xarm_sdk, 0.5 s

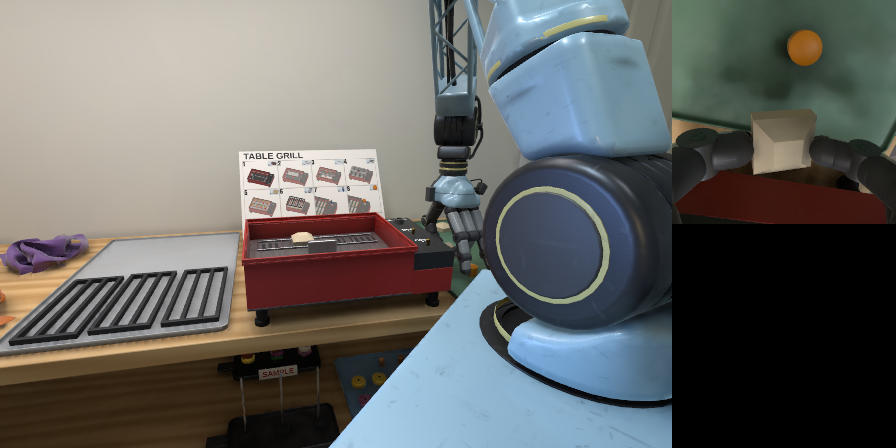R 323 -412 70, -3 2 -100, -86 51 4, 39, tips 0 -34 158, 30 104 173, 0 29 160, -30 95 176. Base. Camera 66 360 372, 57 -76 -30, -80 -60 0
arm.set_servo_cartesian([322.8, -412.4, 70.3, 177.8, 0.1, -120.6])
arm.set_gripper_position(217)
arm.move_thumb(0.0, -33.6, 157.8)
arm.move_index(30.3, 103.9, 172.9)
arm.move_middle(0.0, 28.6, 160.3)
arm.move_ring(-30.3, 95.2, 175.6)
base.move(0.0, 0.0, 0.0)

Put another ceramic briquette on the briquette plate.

arm.set_servo_cartesian([338.1, -382.4, 170.3, 176.1, 0.1, -99.6])
arm.set_gripper_position(133)
arm.move_thumb(0.0, -25.6, 154.8)
arm.move_index(30.3, 107.6, 170.2)
arm.move_middle(0.0, 18.3, 156.6)
arm.move_ring(-30.3, 94.9, 176.6)
